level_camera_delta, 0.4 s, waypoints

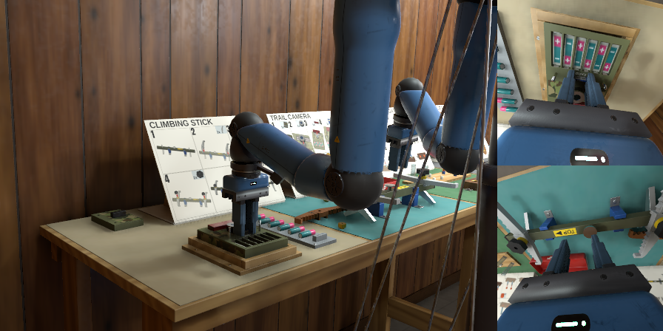R 450 262 1505, -2 98 18, -75 10 -66, 42. L 0 345 1106, 0 100 0, -76 0 -65, 23. Base. Camera 1226, 0 18 98, 100 -2 0

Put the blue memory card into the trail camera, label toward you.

R500499500 L500500500500499500515 B500500500
